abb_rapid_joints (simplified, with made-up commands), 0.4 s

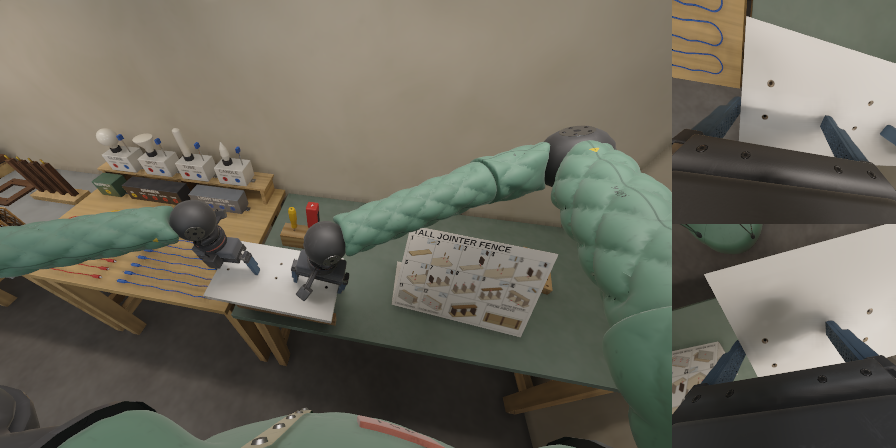R joints 85 23 -110 130 62 -72 -59, 476 78 259, 12 13 -98, 12 98 15, 110. L joints 56 74 -79 136 -112 73 55, 506 310 262, 7 -13 -99, -14 -98 12, 110. Torso joints 903. Base. Camera 142 11 861, 67 4 -74, 7 -100 0
T_ROB_R: MoveAbsJ [84.8,22.6,-109.8,130.2,62.0,-72.2,-59.3], v10, fine, tool0;
T_ROB_R: g_MoveTo 110.0;
T_ROB_L: MoveAbsJ [56.0,74.4,-78.5,136.1,-112.3,73.0,55.0], v10, fine, tool0;
T_ROB_L: g_MoveTo 110.0;
Set_torso [902.9];
Set_base [0.0,0.0,0.0];

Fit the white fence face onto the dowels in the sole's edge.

T_ROB_R: MoveAbsJ [77.9,20.7,-114.0,126.3,52.6,-68.9,-58.1], v300, fine, tool0;
T_ROB_L: MoveAbsJ [48.4,73.0,-81.4,133.1,-119.7,64.9,55.1], v300, fine, tool0;
T_ROB_L: g_MoveTo 108.7;
